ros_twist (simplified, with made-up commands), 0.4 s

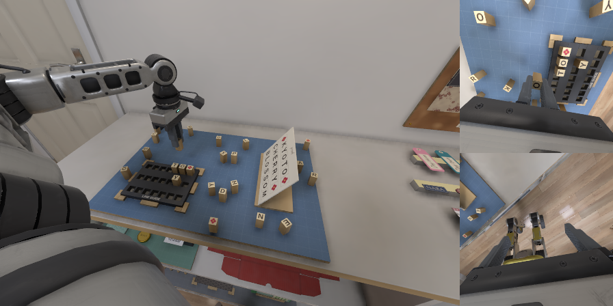R 290 -170 263, 0 0 -100, 0 -100 0, 110. L 368 453 101, 1 0 -100, -95 -30 -1, 17. Base. Head 37 40. Camera 108 51 432, 61 46 -65, 60 -80 0

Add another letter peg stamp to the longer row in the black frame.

right_twist: {linear: {x: 0.000, y: 0.000, z: 0.000}, angular: {x: 0.00, y: 0.00, z: 0.00}}
right_gripper: {position: 0.110}
left_twist: {linear: {x: -0.127, y: -0.021, z: -0.026}, angular: {x: 0.01, y: 0.00, z: 0.25}}
left_gripper: {position: 0.000}
cmd_vel: {linear: {x: 0.000, y: 0.000}, angular: {z: 0.000}}
head: {pan: 0.00, tilt: 0.00}
